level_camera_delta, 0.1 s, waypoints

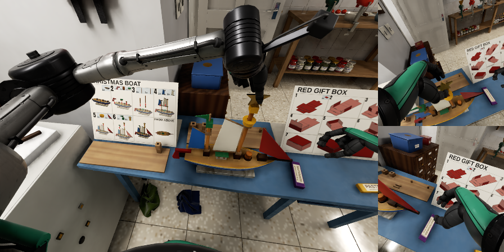R 464 451 313, -41 90 11, 11 -7 99, 30, tips 15 24 124, 24 69 125, 7 69 125, -10 41 66, -22 40 59. L 179 245 347, 41 91 3, -12 8 -99, 33, tips 15 -23 124, 24 -70 125, 6 -71 125, -10 -40 61, -22 -41 55. Base. Head 12 45. Camera 633, 0 73 68, 100 1 0

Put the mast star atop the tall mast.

R500500500500501501501t500499500i500500500r500500500l500500499 L495468498501500500501t500501500i500499500m500499500r500500502l501501503 B500500500
